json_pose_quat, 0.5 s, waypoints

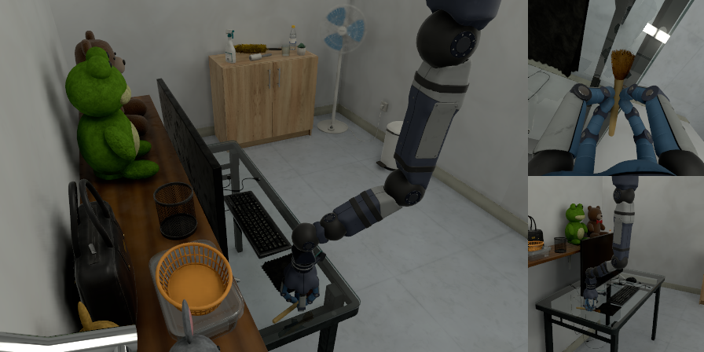R 221 -116 813, 2 -2 -100, 54 84 0, 10, tips 0 -13 145, 13 5 143, 3 13 144, -10 -4 142. Base. Camera 693 392 1697, -48 -69 -55, -82 57 0
{"arm": {"position": [0.221, -0.116, 0.813], "rotation": [0.012, 0.282, 0.959, -0.005], "gripper": 0.010, "thumb": [0.000, -0.013, 0.145], "index": [0.013, 0.005, 0.143], "middle": [0.003, 0.013, 0.144], "ring": [-0.010, -0.004, 0.142]}, "base": [0.000, 0.000, 0.000]}

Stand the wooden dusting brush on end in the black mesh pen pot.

{"arm": {"position": [0.268, -0.119, 0.929], "rotation": [0.106, 0.494, 0.863, 0.009], "gripper": 0.000, "thumb": [0.000, 0.000, 0.137], "index": [-0.004, -0.001, 0.133], "middle": [0.000, -0.005, 0.134], "ring": [0.005, 0.001, 0.133]}}
